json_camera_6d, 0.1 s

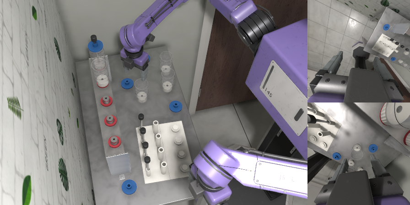R -70 -117 1342, 1 54 84, -85 -45 29, 69. L 126 229 844, 0 53 85, -44 -76 48, 94. Base. Camera 2020, 0 -53 -85
{"right": {"position": [-0.070, -0.117, 1.342], "rotation": [-0.532, 0.717, -0.451, -0.847, -0.446, 0.289], "gripper": 0.069}, "left": {"position": [0.126, 0.229, 0.844], "rotation": [-0.896, 0.377, -0.235, -0.444, -0.757, 0.479], "gripper": 0.094}, "base": [0.000, 0.000, 0.000]}

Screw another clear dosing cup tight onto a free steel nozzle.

{"right": {"position": [-0.053, -0.099, 1.380], "rotation": [-0.494, 0.736, -0.463, -0.869, -0.415, 0.269], "gripper": 0.069}, "left": {"position": [0.126, 0.230, 0.844], "rotation": [-0.896, 0.376, -0.235, -0.444, -0.757, 0.479], "gripper": 0.094}, "base": [0.000, 0.000, 0.000]}
